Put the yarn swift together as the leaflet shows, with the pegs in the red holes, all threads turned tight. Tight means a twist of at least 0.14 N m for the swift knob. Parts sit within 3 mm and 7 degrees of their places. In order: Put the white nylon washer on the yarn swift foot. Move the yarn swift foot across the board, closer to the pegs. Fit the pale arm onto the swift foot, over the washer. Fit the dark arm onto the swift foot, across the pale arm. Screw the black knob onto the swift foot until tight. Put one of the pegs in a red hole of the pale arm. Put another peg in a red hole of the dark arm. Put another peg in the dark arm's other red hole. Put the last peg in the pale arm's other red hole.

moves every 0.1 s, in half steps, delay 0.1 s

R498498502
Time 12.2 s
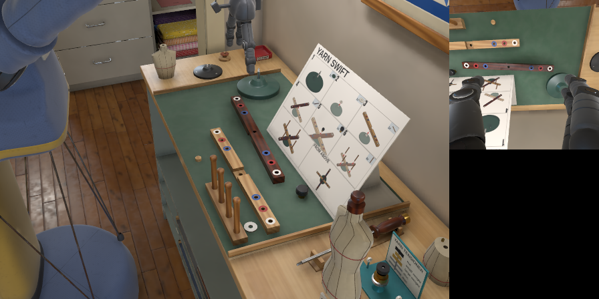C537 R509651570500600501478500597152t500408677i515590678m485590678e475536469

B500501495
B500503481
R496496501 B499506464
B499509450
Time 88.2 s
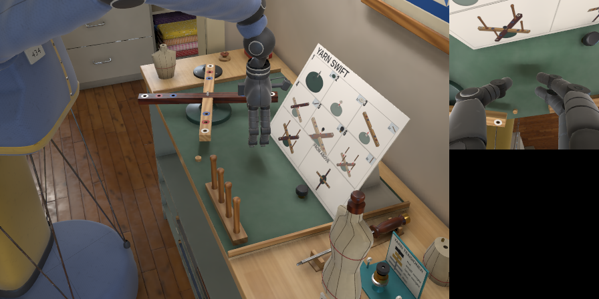C537 R519689521499600501509501400045t500465677i515533678m485534678e457556444

R570516408499498498500e502544466
R567514412e504544471
R562512420497496499500e511554475
R551512434
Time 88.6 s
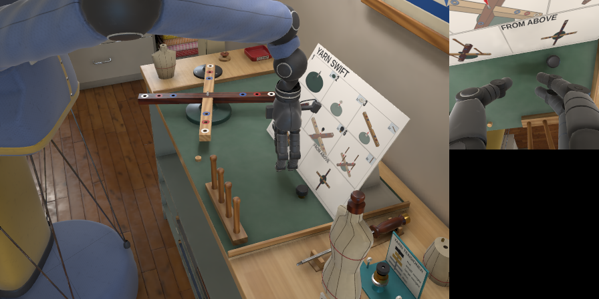C537 R535693500499600501510501401045t500465677i515533678m485534678e457566435

R539512451
R522516472
R510520489
R502514499
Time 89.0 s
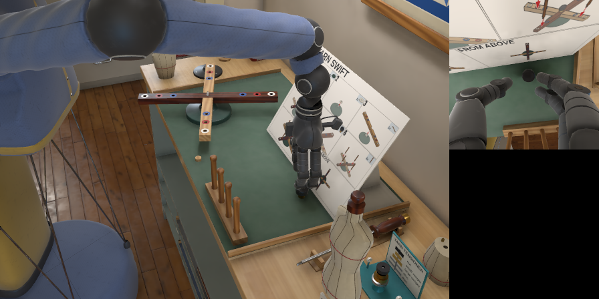C537 R544696488499600500512500401045t500465677i515533678m485534678e459572433

R499506503
hold
hold
hold
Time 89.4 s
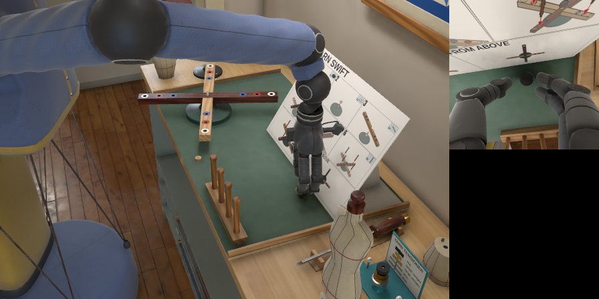C537 R545699488499600500512500401045t500465677i515533678m485534678e459573433

hold
R500512500
R499528498t500505500i500495500m500496500
R499530498t500503499i500497499m500498499
R498520501t500508498i500494498m500494499
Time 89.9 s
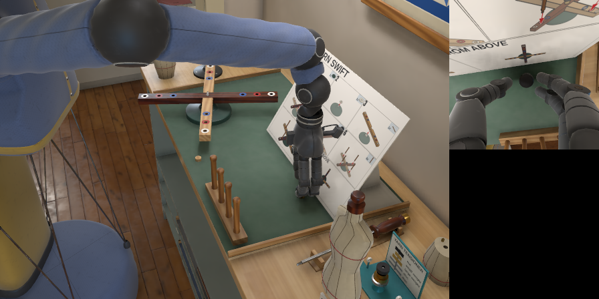C537 R545702487499600500512500401044t500466677i515533678m485533678e460575433

R499508503t500502500i500498500m500499500
Rt500506499i500495500m500496500
Rt500498501i500500501m500499501
hold
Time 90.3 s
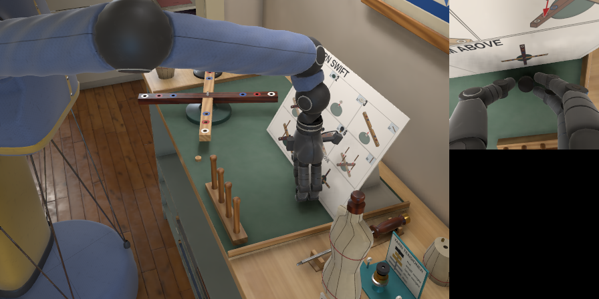C537 R545705487499600500512500401034t500472676i515528678m485529678e461577433

Rt500502501i500497500m500497500
Ri500495500m500495500
Rt500505500m500495500
Rt500505500i500495500m500495500
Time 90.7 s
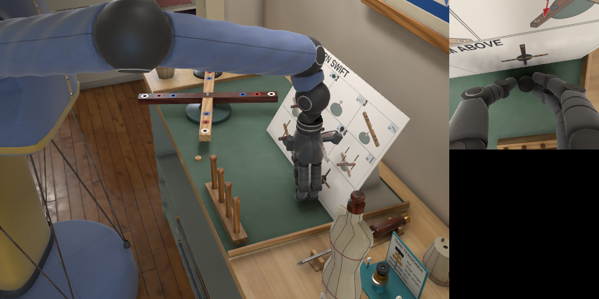C537 R545705487499600500512500401028t500474677i515524678m485525678e461577433

Rt500505500i500495500m500495500
Rt500505500i500495500m500495500
Rt500503499i500498499m500498499
Rt500508497i500495498m500494498
Rt500513494i500491496m500490496
